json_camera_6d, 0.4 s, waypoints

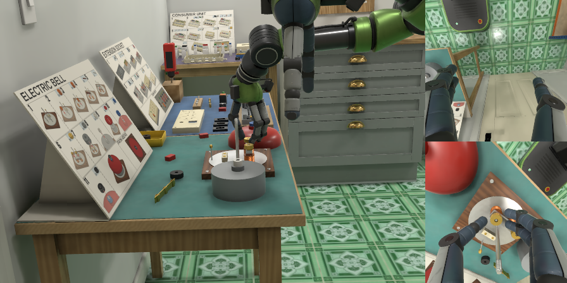R 89 -15 1256, 7 95 29, 66 17 -73, 29, tips 0 -24 146, 12 23 147, -12 23 147. L 108 -62 648, 6 95 29, -22 30 -93, 126, tips 0 75 145, 12 -74 147, -12 -74 147. Base. Camera 1255, -6 -95 -30
{"right": {"position": [0.089, -0.015, 1.256], "rotation": [0.748, -0.248, 0.615, 0.659, 0.175, -0.731], "gripper": 0.029, "thumb": [0.000, -0.024, 0.146], "index": [0.012, 0.023, 0.147], "middle": [-0.012, 0.023, 0.147]}, "left": {"position": [0.108, -0.062, 0.648], "rotation": [0.974, 0.012, -0.228, -0.221, 0.299, -0.928], "gripper": 0.126, "thumb": [0.000, 0.075, 0.145], "index": [0.012, -0.074, 0.147], "middle": [-0.012, -0.074, 0.147]}, "base": [0.000, 0.000, 0.000]}

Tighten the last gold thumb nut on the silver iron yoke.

{"right": {"position": [0.087, -0.017, 1.256], "rotation": [0.375, -0.300, 0.877, 0.925, 0.064, -0.374], "gripper": 0.029, "thumb": [0.000, -0.025, 0.146], "index": [0.012, 0.023, 0.147], "middle": [-0.012, 0.023, 0.147]}, "left": {"position": [0.108, -0.062, 0.648], "rotation": [0.974, 0.012, -0.228, -0.221, 0.299, -0.928], "gripper": 0.126, "thumb": [0.000, 0.075, 0.145], "index": [0.012, -0.074, 0.147], "middle": [-0.012, -0.074, 0.147]}, "base": [0.000, 0.000, 0.000]}
